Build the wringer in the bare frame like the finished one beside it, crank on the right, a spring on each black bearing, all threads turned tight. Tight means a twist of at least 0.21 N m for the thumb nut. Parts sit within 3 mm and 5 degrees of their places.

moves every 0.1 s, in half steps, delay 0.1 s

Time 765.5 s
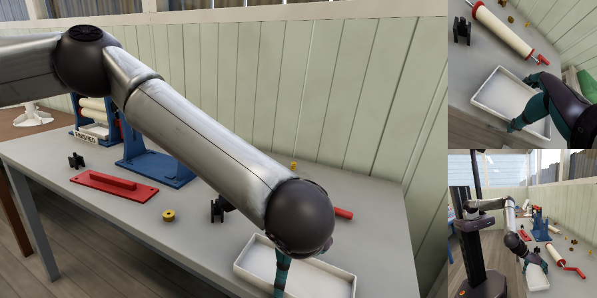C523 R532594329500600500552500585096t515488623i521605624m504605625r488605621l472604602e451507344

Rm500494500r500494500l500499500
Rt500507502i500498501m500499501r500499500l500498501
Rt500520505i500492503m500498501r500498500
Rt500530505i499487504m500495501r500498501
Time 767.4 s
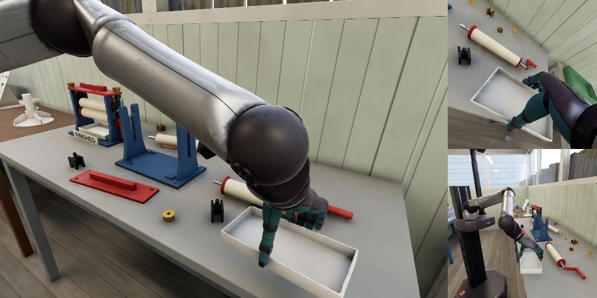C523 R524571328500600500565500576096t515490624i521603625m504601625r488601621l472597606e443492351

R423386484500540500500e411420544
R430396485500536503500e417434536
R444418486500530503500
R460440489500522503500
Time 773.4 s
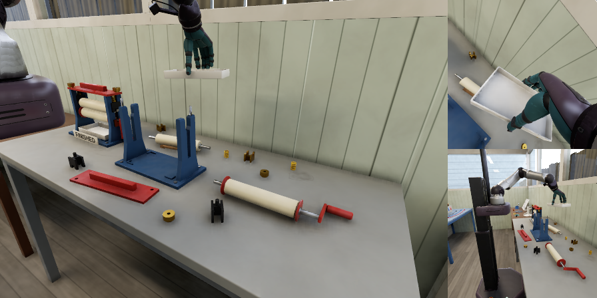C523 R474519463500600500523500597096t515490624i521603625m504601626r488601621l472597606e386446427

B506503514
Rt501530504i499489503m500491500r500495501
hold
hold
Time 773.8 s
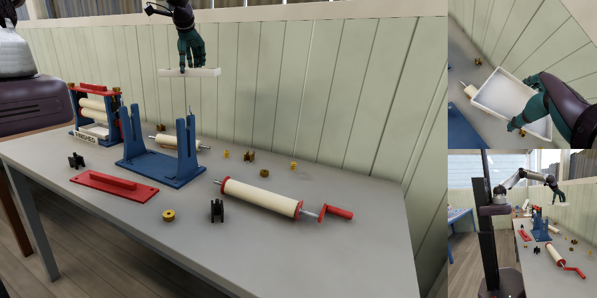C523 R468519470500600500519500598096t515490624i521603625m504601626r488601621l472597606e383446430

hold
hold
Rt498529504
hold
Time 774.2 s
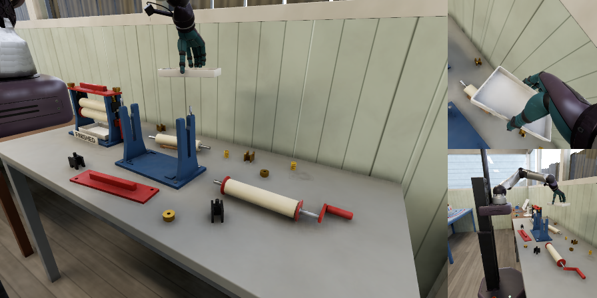C523 R469519470500600500519500598096t516490624i521603625m504601625r487601622l472597606e383446430

hold
R496522492500504500500
R490550487500508500500
R484586479500514500500
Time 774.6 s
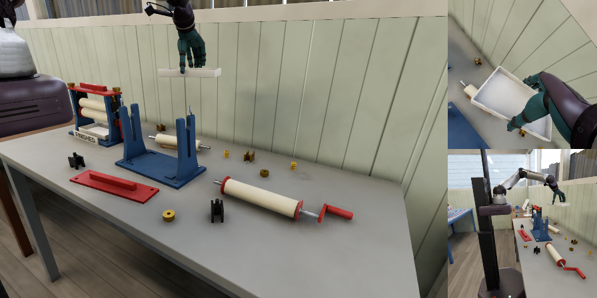C523 R469519470500600500519500598096t516490624i521603625m504601625r487601622l472597606e383446430

R477610474500518500500e478548518
R476626470500522500500e474560523
R475632467500522500500e475568524
R474634466500522500500e478572524
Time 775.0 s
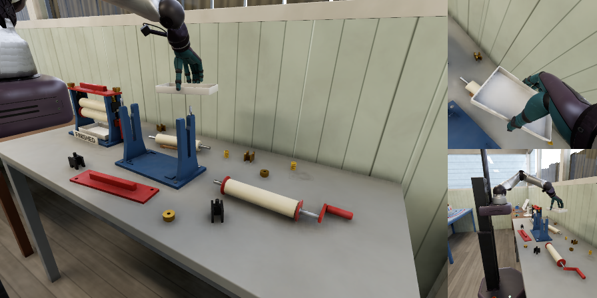C523 R465535467500600500528500596096t516490624i521603625m504601625r487601622l472597606e380453433

R474636466500522500500e478580524
R474636466500524500500e478584521
R472634462500524500500t498529504m501490500e473588517
R465624448501522498500e471586510
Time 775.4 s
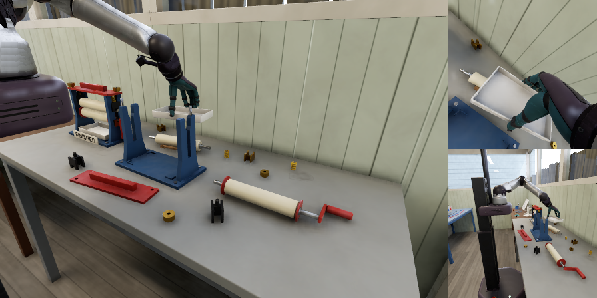C523 R461557462499600500539501592096t515490624i521603625m504601625r487601622l472597606e376465437

R454606429501518498500e458580502
R443574408500512500500e447562493
R438546393500508500500e444548486
R439530394e449540484
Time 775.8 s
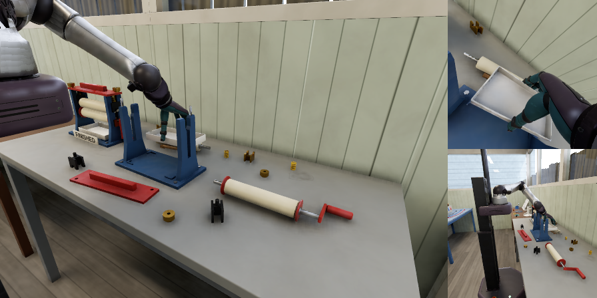C523 R454575453500600500549500587096t515490624i521603625m504601625r487601622l472597606e370478438

R446528408e460540486
R464532437
R481534464
R493530484
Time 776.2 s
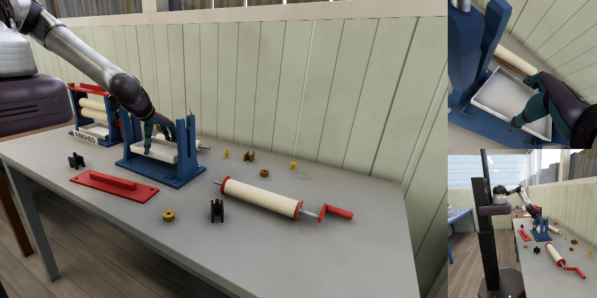C523 R445581438500600500550500586096t515490624i521603625m504601625r487601622l472597606e363484436

R499522492
R501514496
hold
R500504497
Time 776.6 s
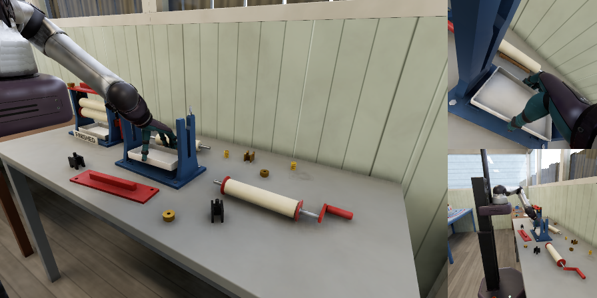C523 R444585436500600500550500586096t515490624i521603625m504601625r487601622l472597606e363488436

hold
hold
hold
R501498498502500501500
R501500498503500505500
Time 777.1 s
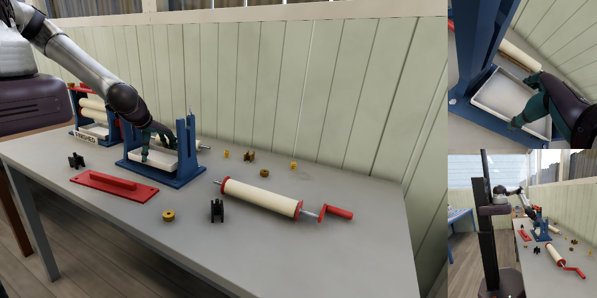C523 R444586436500600500550500586096t515490624i521603625m504601625r487601622l472597606e363489436

R501508498
R503516497
R503524497e504526501
R503526497
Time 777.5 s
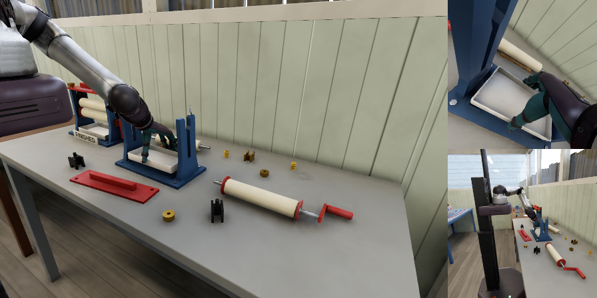C523 R444587436497600501550500586096t515490624i521603625m504601625r487601622l472597606e365489437

R501522496
hold
R500504497
hold
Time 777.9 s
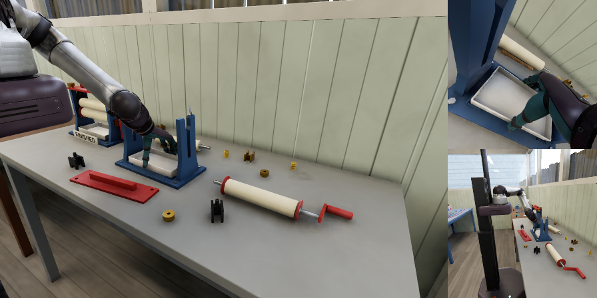C523 R444590436497600501550500586096t515490624i521603625m504601625r487601622l472597606e366493437

hold
Rt499514503i500495501m500495500r501497501
R501498498t501500500i500501500m500499500r500499500
Rt500498499i500502499m500502500r500502500l500502499
Rt500497499i500504498m500505500r500503500l500504498
Rt500493496i500511495m500511497r500513496l500510495
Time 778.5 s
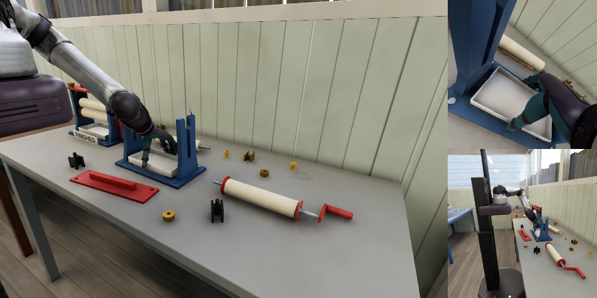C523 R444590436498600502550500586096t515487623i521604625m504602625r487602622l472597606e366493437

Rt500491494i500514492m500512494r500512495l500517489
Rt500493495i500513492m500508495r500509496l500512491
Rt500496498i500506496l500505496
R500486497t499500500i500499500
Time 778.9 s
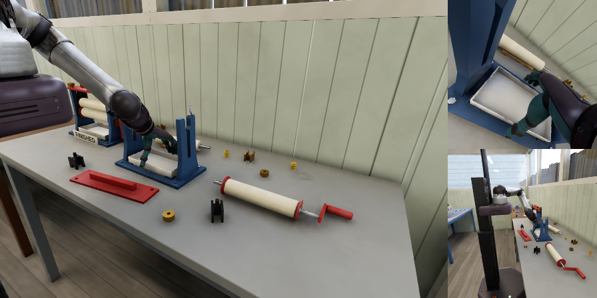C523 R444590436497600501550500586096t515479618i521615619m504614620r487614617l472612596e366493437

R500466497t497500500
R500442497t501501500i500498501
R501428498t501500500e489444494
R501428498
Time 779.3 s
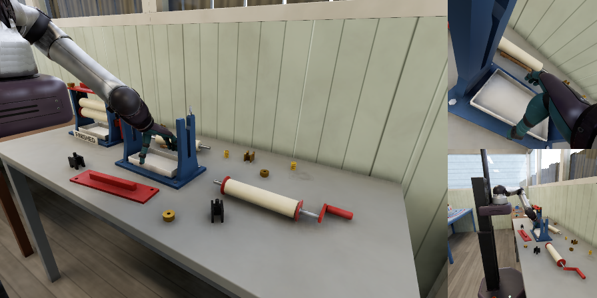C523 R444586436497600501550500586096t514479618i521615619m504615620r487615617l473611597e365489437

R500442497
R500458497
R500472497
R501482498
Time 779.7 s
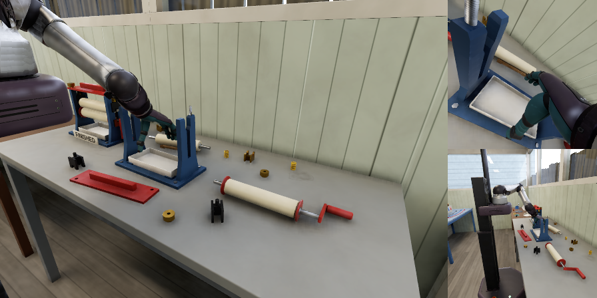C523 R444576436497600501551500586096t515479618i521615619m504615620r487615617l473611597e364481436

R501488498
R501492496
hold
hold
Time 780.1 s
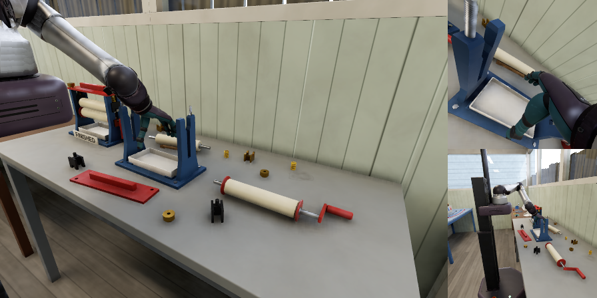C523 R444574436497600501550500586096t515479618i521615619m504615620r487615617l473611597e364478435

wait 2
Rt500501501i501499501m500500501r500499500
Rt500504502i502496503m501498502r500477503l500494504
Rt500508504i502492505m502494504r501441490l502465509
Rt500508504i502491504m502492504r502434465l506435491
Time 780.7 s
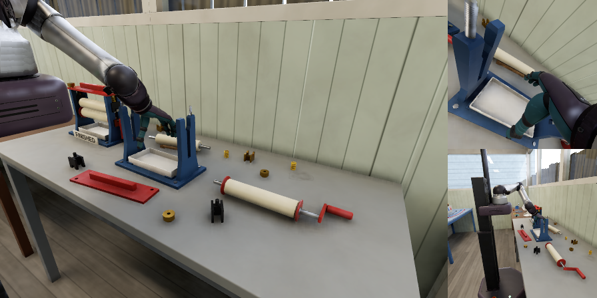C523 R444574436497600501550500586096t515480619i522614620m504615621r487609618l473609599e364478435

Ri501494502m502494503r502455450l506439460
Ri501498501r502484466l501469456
Rl502494475
Rr500499494l502499493
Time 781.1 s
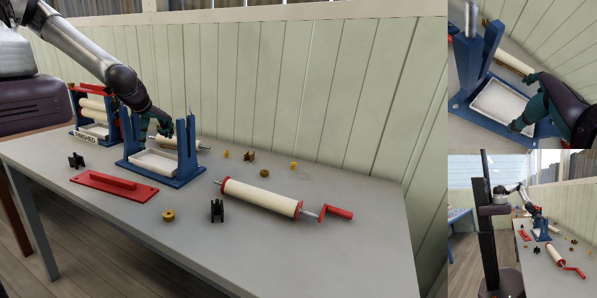C523 R444574436497600501550500586096t515488623i524606624m506607625r490541573l478538569e364478435

Rr500500495l501500496
hold
hold
hold
